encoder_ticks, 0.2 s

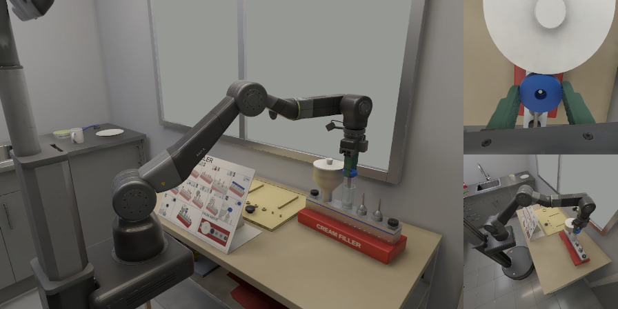R joints 22 62 27 0 91 -119, 702 -330 251, 0 0 -100, 99 12 0, 48. Torso joints 545. Base. Camera -298 -807 665, 65 70 -32, 73 -69 -2
2298,2752,2360,2046,3078,699,48,545,0,0,2048

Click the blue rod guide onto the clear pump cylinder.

2299,2754,2359,2046,3077,698,38,545,0,0,2048
